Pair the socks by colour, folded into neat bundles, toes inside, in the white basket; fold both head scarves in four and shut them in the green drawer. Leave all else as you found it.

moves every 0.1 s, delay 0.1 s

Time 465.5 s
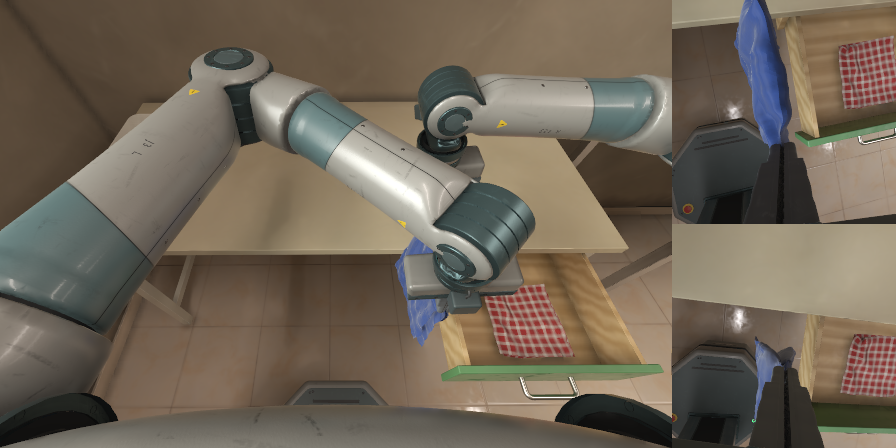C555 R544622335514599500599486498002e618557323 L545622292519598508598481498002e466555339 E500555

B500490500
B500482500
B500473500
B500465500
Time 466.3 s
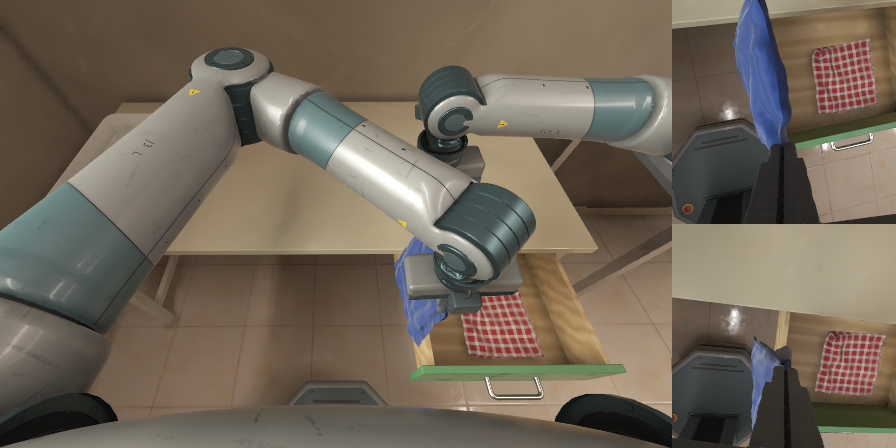C555 R545622335514599500599486498002e616557323 L545622292520598508598481498002e463555339 E500555

B500440500
B500436500
B500434500
B500433500
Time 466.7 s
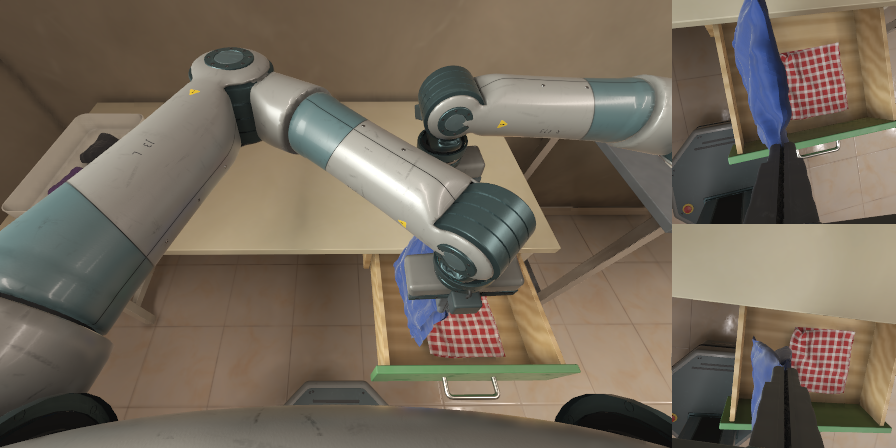C555 R545622335514599500599486498002e619557323 L545622292520598508598481498002e466555339 E500555

B500434500
B500435500
B500437500
B500439500
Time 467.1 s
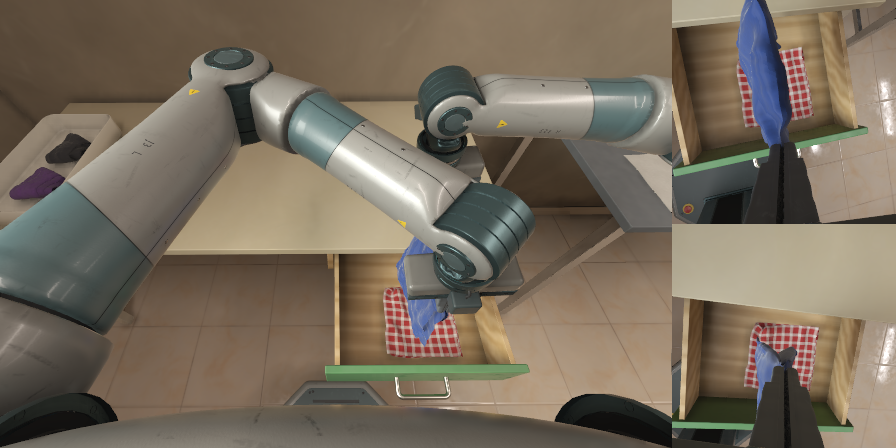C555 R544622335514599500599486498002e615557323 L544622292519598508598481498002e462555339 E500555

B500444500
B500449500
B500454500
B500460500
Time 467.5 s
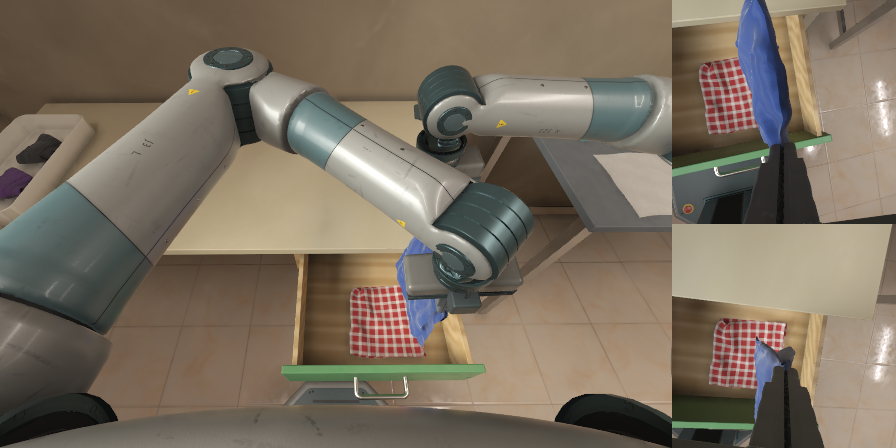C555 R544622335514599500599486498002e615557323 L544622292519598508598481498002e462555339 E500555

B500468500
B500475500
B500483500
B500491500
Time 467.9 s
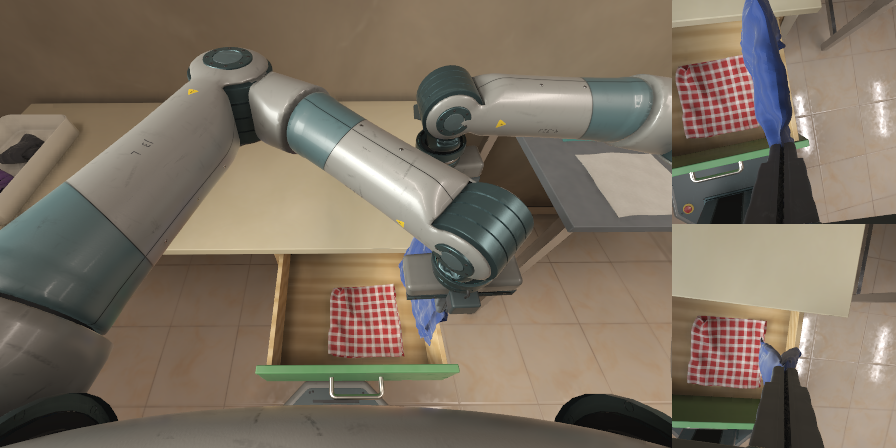C555 R544622335514599500599486498002e616557323 L544622292519598508598481498002e463555339 E500555

hold
hold
hold
hold
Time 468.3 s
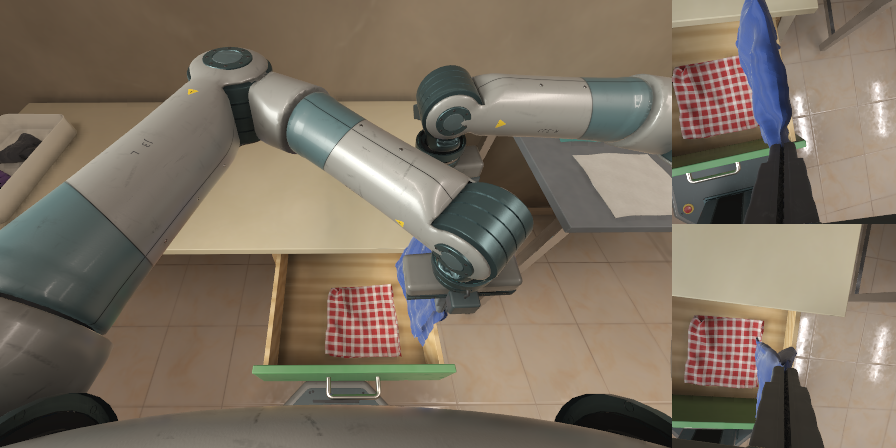C555 R544622335514599500599486498002e618557323 L544622292520598508598480498002e465555339 E500555

hold
hold
hold
hold
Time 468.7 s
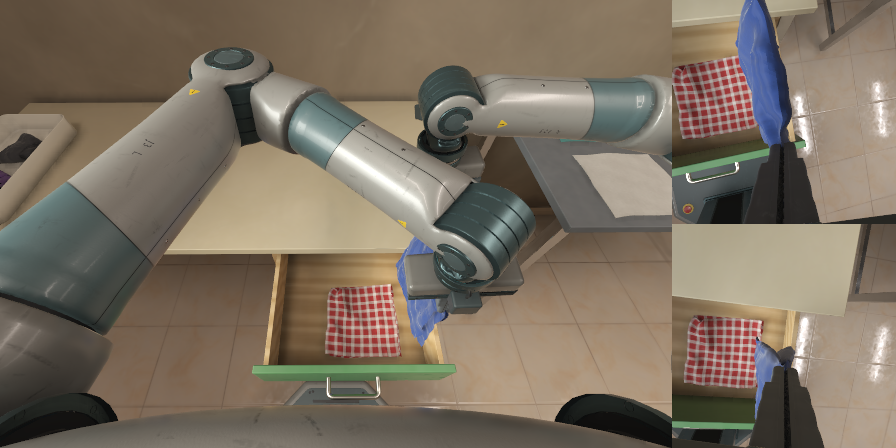C555 R544622335514599500599486498002e618557323 L545622292519598508598481498002e465555339 E500555

hold
hold
hold
hold
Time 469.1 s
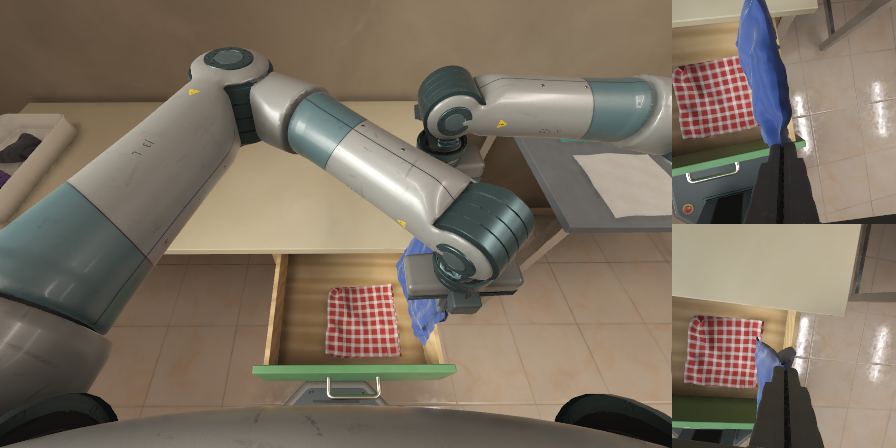C555 R544622335514599500599486498002e619557323 L545622292519598508598481498002e466555339 E500555

hold
hold
hold
hold
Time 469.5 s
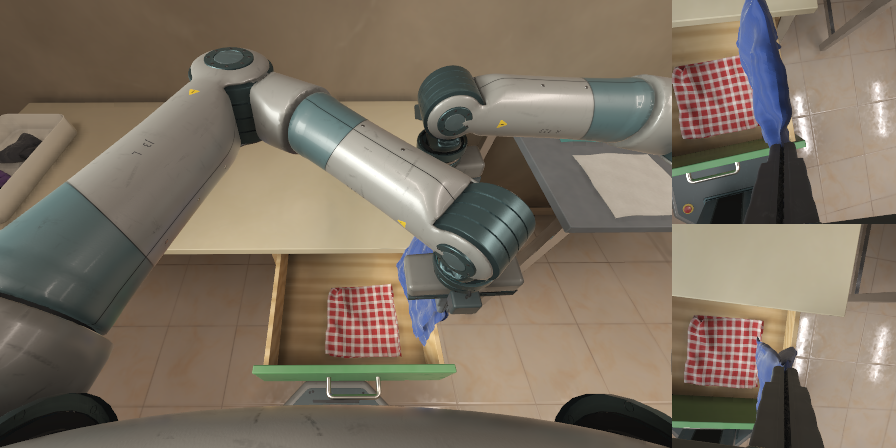C555 R544622335514599500599486498002e618557323 L545622292519598508598481498002e466555339 E500555

hold
hold
hold
hold
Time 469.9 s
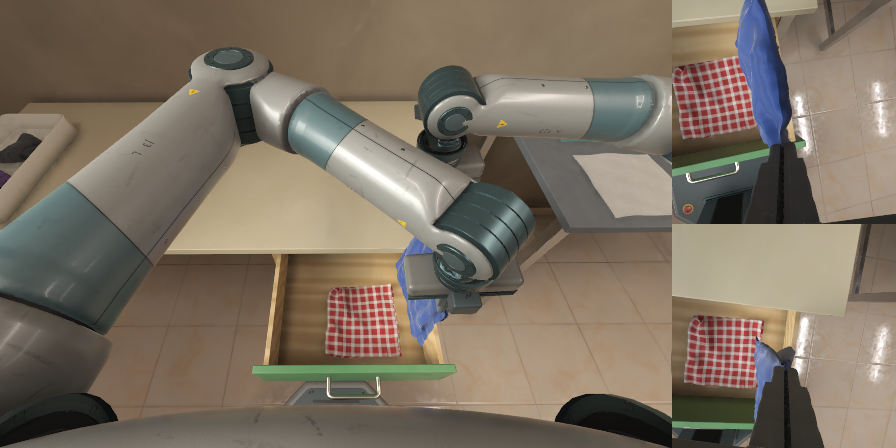C555 R544622335514599500599486498002e618557323 L545622292519598508598481498002e466555339 E500555

hold
hold
hold
hold
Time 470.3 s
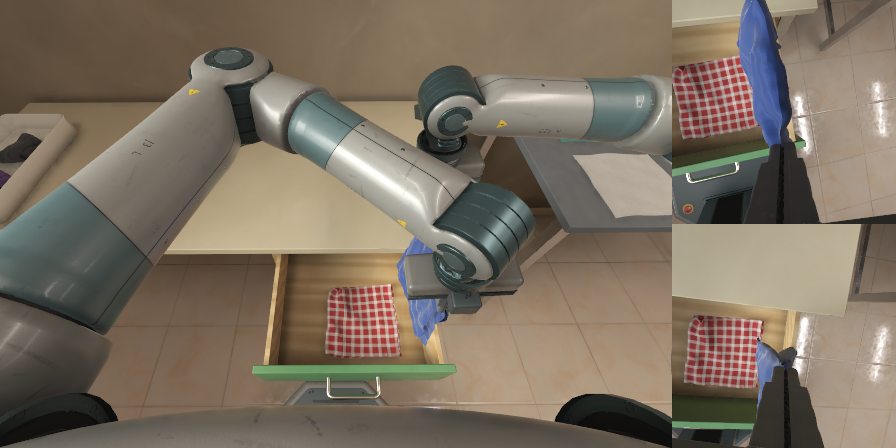C555 R544622335514599500599486498002e618557323 L545622292519598508598481498002e466555339 E500555

hold
hold
hold
hold
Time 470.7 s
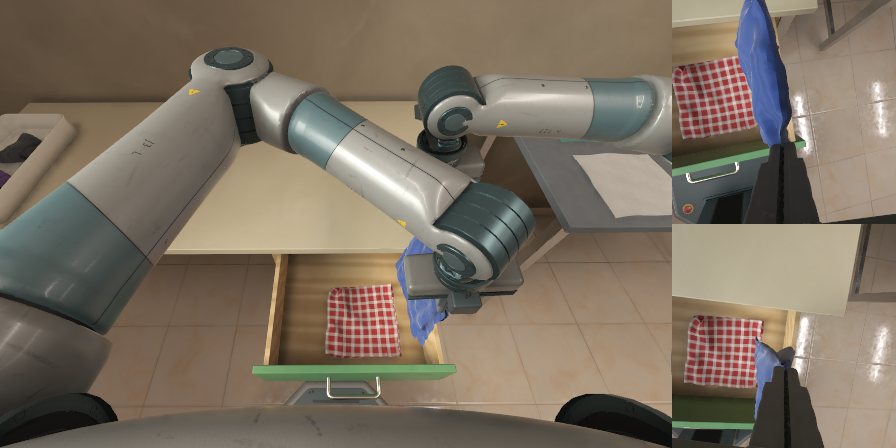C555 R544622335514599500599486498002e618557323 L545622292519598508598481498002e466555339 E500555

hold
hold
hold
hold
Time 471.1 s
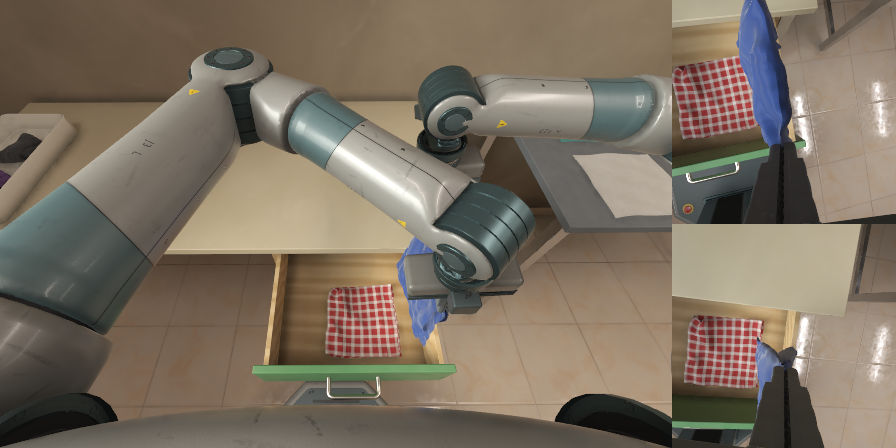C555 R544622335514599500599486498002e618557323 L545622292519598508598481498002e466555339 E500555

hold
R498506498500500499500 L497506498
R496514497500500498500 L496514497499500500500
R494520497500500497500 L494520497498500500500
R493522497500500496500 L493522497
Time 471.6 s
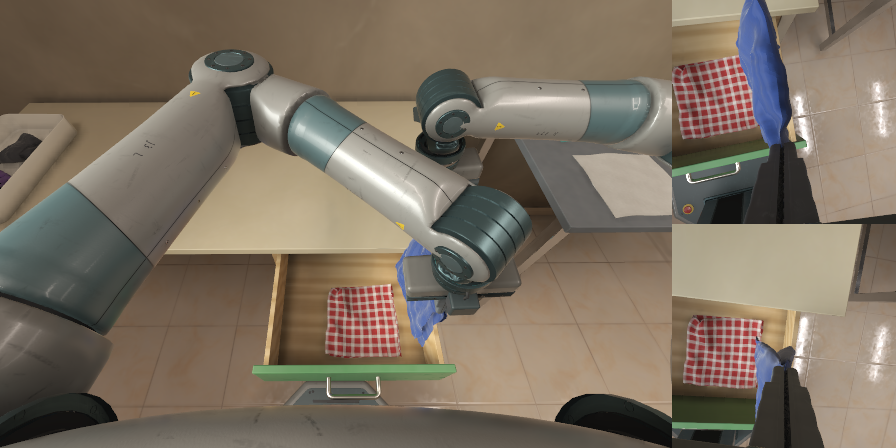C555 R544624335515599500599485498002e618558324 L544624292519598508598481498002e465557339 E500555

R493522497 L493522497498500500500
R494522496501499497500 L494522496498500500500
R496522496501499497500 L496522496
R498522497 L498522497499500499500
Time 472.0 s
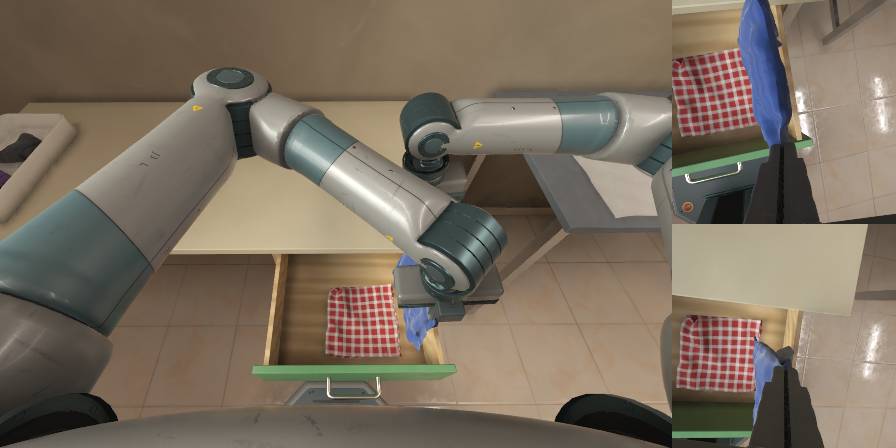C555 R543631334518598499598482498002e614562325 L543631291519598506598481499002e463562339 E500555

R499522499500500498500 L499522498500500498500
R500523499 L499522499
R500522499500500498500 L499522499500500498500
R500522499 L500522499500500498500
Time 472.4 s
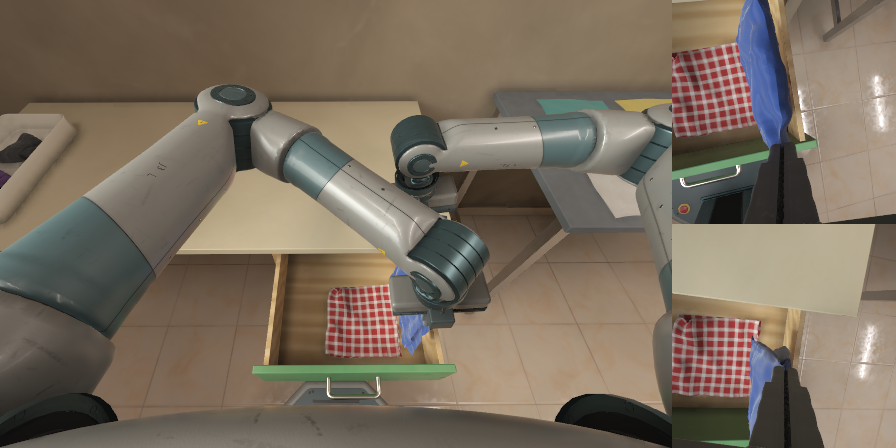C555 R542639333521598500598479499002e612567326 L542639291520598505598480499002e462568338 E500555

R500522499 L500522499
R500522499500500498500 L500522499500500498500
R504520499 L504520499500500498500
R509519499500500498500 L508519499500500498500
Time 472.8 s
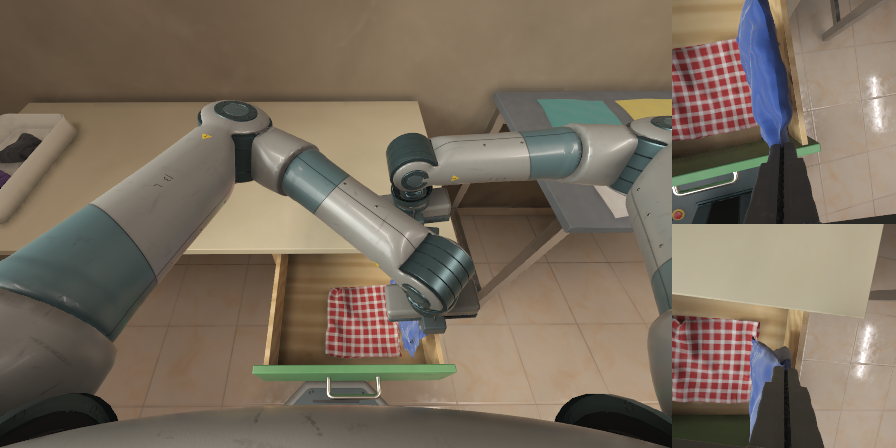C555 R543646333522598500598478499002e611571326 L543646291522597505598478499002e460573337 E500555

R512517499501500498500 L512518499500500498500
R514517498501500498500 L514517499500500498500
R514517498500500498500 L514517498500500497500
R513516499500500498500 L513516499
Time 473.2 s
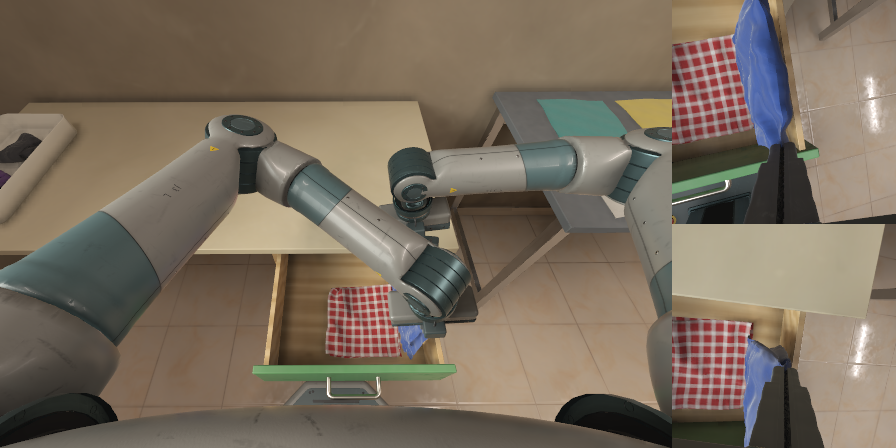C555 R546653333524597500597476499002e613574324 L546653291524597505597476499002e461578336 E500555

R508515499500500498500 L507516499
R502515499500500498500 L502515498500500498500
R497514499500500498500 L498514499
R494514499500500498500 L494513499500500498500
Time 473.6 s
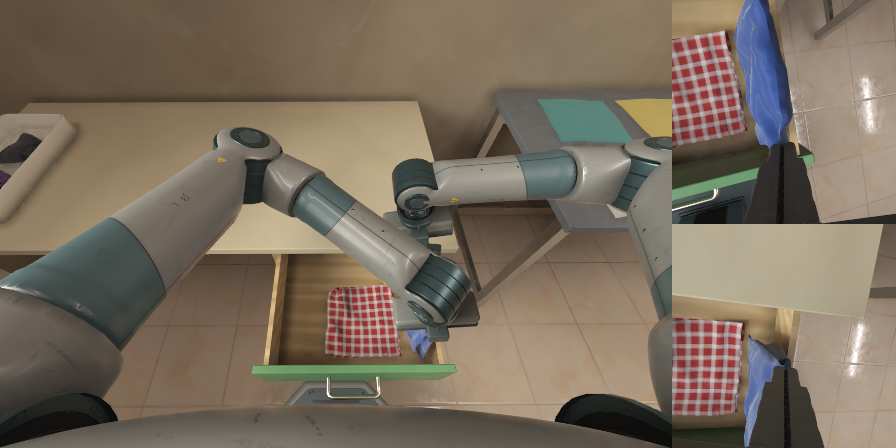C555 R549658333526597500597474499002e614577322 L549658291526596505597474499002e462583334 E500555

R490512499501500498500 L490513499500500498500
R486512499501500498500 L486512499500500498500
R483511499500500498500 L483511499500500498500
R481510500500500498500 L481510499500500498500
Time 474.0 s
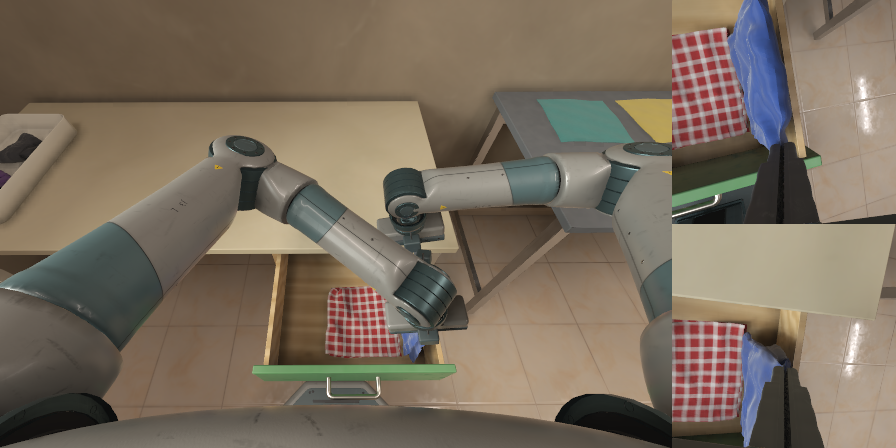C555 R547663333528596500596472499002e610580324 L547663291528596505596472499002e459586334 E500555

R480510500 L479510500
R479509500 L479510499
R479509499500500499500 L479510500500500499500
R479509499 L479510499
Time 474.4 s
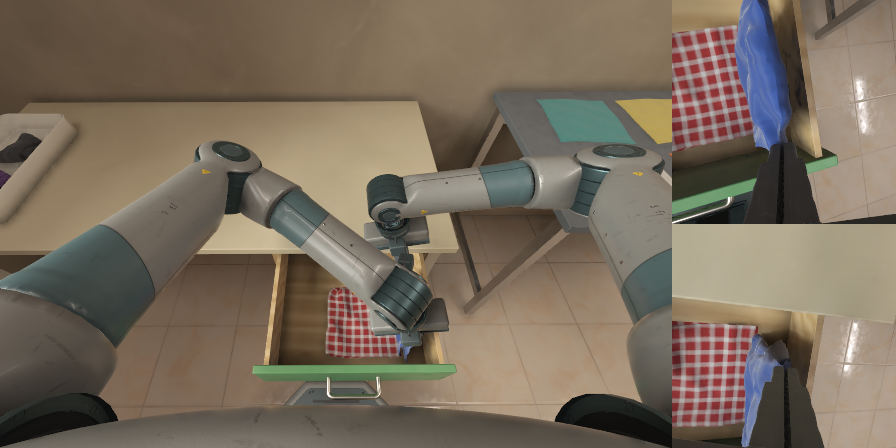C555 R541666333530595500595470499002e603583326 L541666291529595505596471499002e452589334 E500555

R479510499500500499500 L479510500500500499500
R479510500 L479509499500500499500
R480510500501500499500 L480509499
R481509500 L481510499500500499500
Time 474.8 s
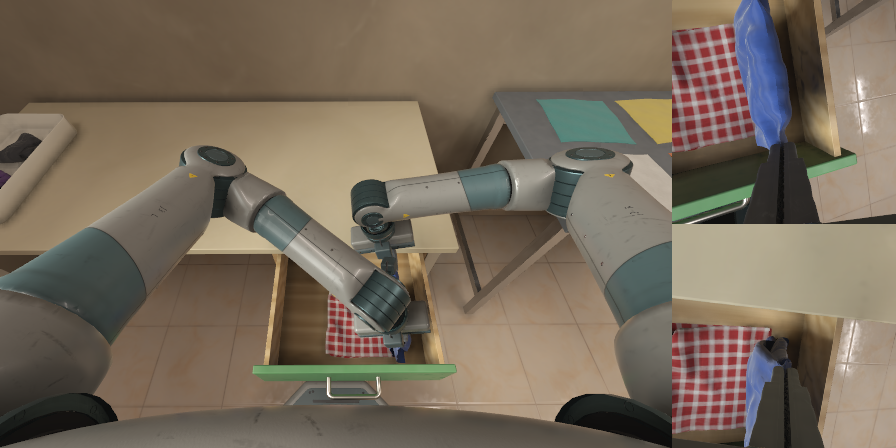C555 R535670334531595499595469499002e596587328 L534670291530595505595470499002e445591334 E500555

R482509499500500499500 L482510500
R483510499500500499500 L483510499500500498500
R483510499 L483510499
R484509499500500499500 L484510499
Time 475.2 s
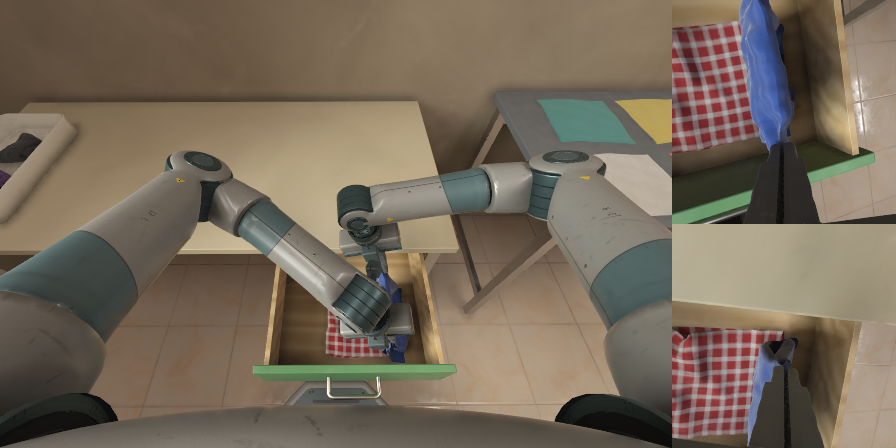C555 R529673334532595499595468499002e589589330 L529673291532595505595469499002e438593333 E500555

R488506499 L488507500
hold
hold
hold
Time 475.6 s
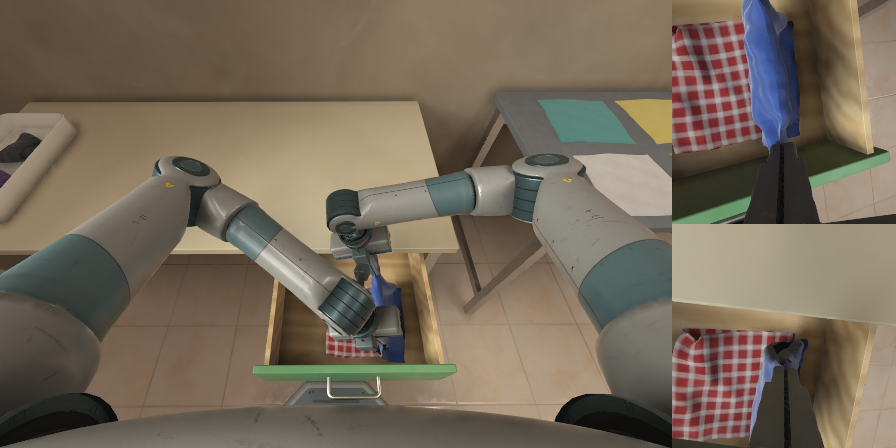C555 R525676334533595499595467499002e585591330 L525676291532594505595468499002e433595332 E500555

hold
hold
R494504500 L494504499
R489509500500500499500 L489509499500500499500
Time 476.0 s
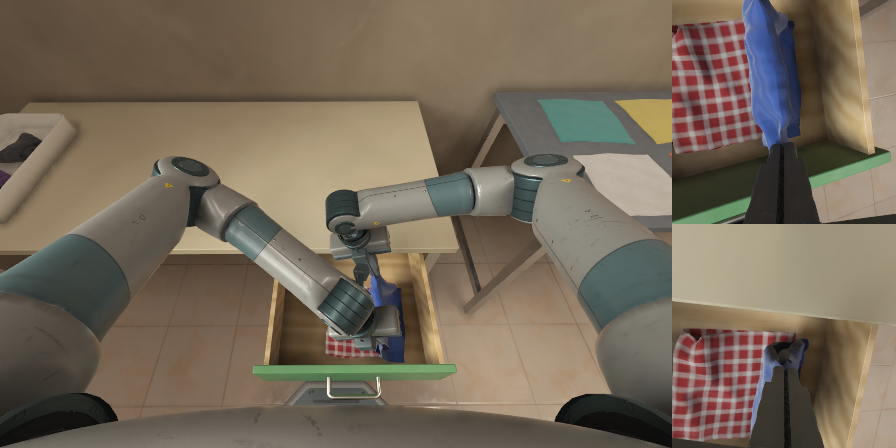C555 R525676334532595499595468499002e585591330 L524676291532595505595468499002e433595332 E500555

R484513500 L485513499
R483514500 L483514499
R483514500501500499500 L482514499501500499500
R483514500501499499500 L483515499
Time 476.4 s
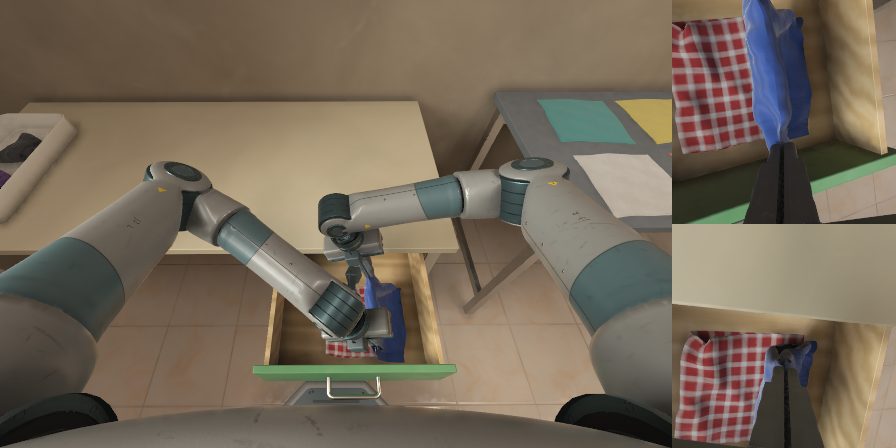C555 R521679334533594499594467499002e580594330 L521679291533594505594467499002e428597331 E500555

R483514500 L483515499501500499500e479505494
R483515499 L483515499500500499500e480503495
R483515499500500499500 L484515500
R484516499 L484516499500500499500
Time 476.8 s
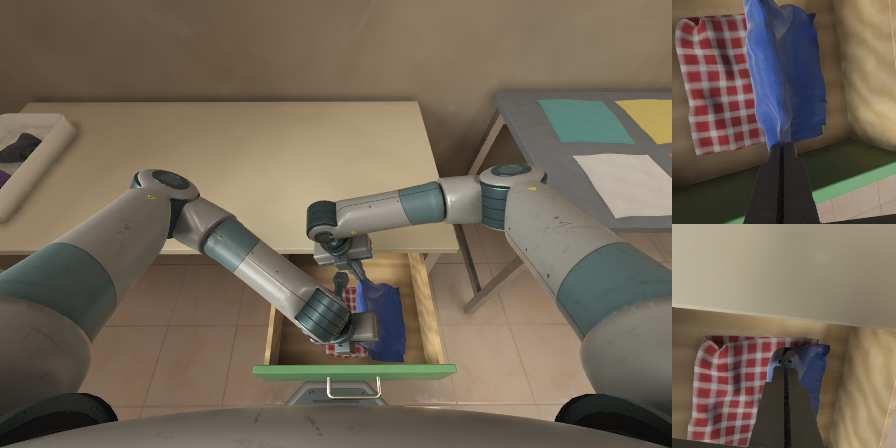C555 R515685334534594500594466499002e573597330 L515685291534594505594466499002e422600329 E500555

R484516500 L485516500500500499500
R485516500501500499500 L485517499
R485516500 L485517500500500499500
R485516500 L485517499e477511487
